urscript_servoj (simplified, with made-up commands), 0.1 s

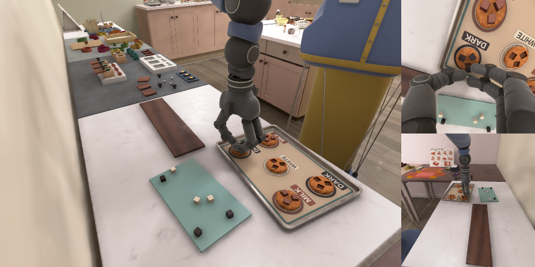R joints 103 30 -114 106 -70 5 79, 732 -117 819, 0 1 -100, 7 100 1, 3, tips 0 -14 159, 15 14 161, -15 8 159. Torso joints 618. Camera 1164 145 1219, -60 -55 -58, -66 75 -5
servoj([1.7927, 0.5263, -1.9867, 1.8577, -1.2228, 0.0951, 1.3744])
rq_move(250)
set_thumb([0.000, -0.014, 0.159])
set_index([0.015, 0.014, 0.161])
set_middle([-0.015, 0.008, 0.159])
set_torso([0.618])

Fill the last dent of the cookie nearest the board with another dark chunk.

servoj([1.7899, 0.5273, -1.9863, 1.8560, -1.2222, 0.0944, 1.3806])
rq_move(255)
set_thumb([0.000, -0.011, 0.158])
set_index([0.015, 0.009, 0.159])
set_middle([-0.015, 0.009, 0.159])
